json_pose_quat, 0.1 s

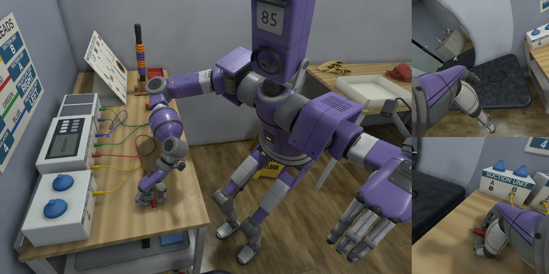R 525 -77 776, 13 37 -92, 95 -33 0, 13, tips 17 27 106, 17 67 107, 6 43 74, -10 40 66. L 372 390 1165, 0 0 -100, -100 0 0, 96, tips 15 12 123, 21 -106 124, 4 -106 125, -13 -107 122. Base. Camera 728 386 1517, -52 -57 -64, -78 62 8
{"right": {"position": [0.525, -0.077, 0.776], "rotation": [0.116, -0.798, -0.569, -0.162], "gripper": 0.013, "thumb": [0.017, 0.027, 0.106], "index": [0.017, 0.067, 0.107], "middle": [0.006, 0.043, 0.074], "ring": [-0.010, 0.040, 0.066]}, "left": {"position": [0.372, 0.390, 1.165], "rotation": [0.000, -0.707, 0.707, 0.000], "gripper": 0.096, "thumb": [0.015, 0.012, 0.123], "index": [0.021, -0.106, 0.124], "middle": [0.004, -0.106, 0.125], "ring": [-0.013, -0.107, 0.122]}, "base": [0.000, 0.000, 0.000]}

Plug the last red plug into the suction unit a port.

{"right": {"position": [0.525, -0.077, 0.773], "rotation": [0.115, -0.798, -0.569, -0.161], "gripper": 0.006, "thumb": [0.017, 0.032, 0.107], "index": [0.017, 0.062, 0.108], "ring": [-0.010, 0.040, 0.065]}}
